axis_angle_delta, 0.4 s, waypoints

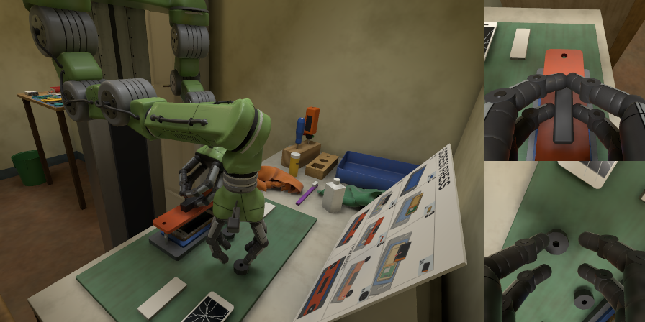R 626 -153 61, 0 0 -100, -81 -58 0, 28, tips 18 -22 147, 18 22 147, -18 22 147, -18 -22 147. L 463 -135 110, 5 -78 -63, -100 -6 0, 0, tips 18 7 143, 18 -5 142, -18 -16 146, -18 15 146. Base. Camera 875 -461 430, -57 71 -40, 77 64 4

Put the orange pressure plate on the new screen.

right position: 0.0 0.0 0.0; gripper: 2.8; thumb: 0.0 0.0 0.0; index: 0.0 0.0 0.0; middle: 0.0 0.0 0.0; ring: 0.0 0.0 0.0
left position: 0.0 0.1 -1.0; rotation: 0.66 -0.51 0.55 0.1; gripper: 0.2; thumb: 0.0 0.0 0.0; index: 0.0 0.1 -0.1; middle: 0.0 1.4 -0.6; ring: 0.0 -1.4 -0.6
base: 0.0 0.0 0.0
